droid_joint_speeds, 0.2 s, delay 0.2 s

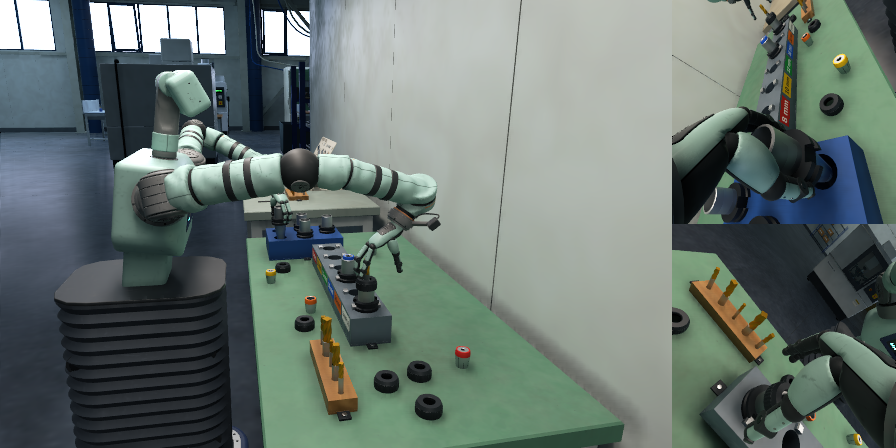R joints 108 43 -125 44 -97 142 -53, 549 -311 180, 0 1 -100, -99 -12 0, 81, tips 13 -11 103, 20 88 105, 5 89 105. L joints 85 114 -97 123 141 -43 -44, 377 360 141, 0 0 -100, -54 84 0, 55, tips 13 -5 105, 20 -73 106, 5 -72 105. Torso joints 225. Camera 239 -1313 576, 19 95 -26, 98 -20 1

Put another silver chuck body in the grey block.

[0.02, 0.38, -0.04, 0.51, -0.33, -0.91, -0.58, 0.00, 0.000, 0.000, 0.000, 0.000, 0.000, 0.000, 0.000, 0.000, 0.000, 0.15, -0.42, 0.41, 0.23, -0.55, -0.03, 1.19, 0.50, 0.000, 0.000, 0.000, 0.000, 0.000, 0.000, 0.000, 0.000, 0.000, 0.000]
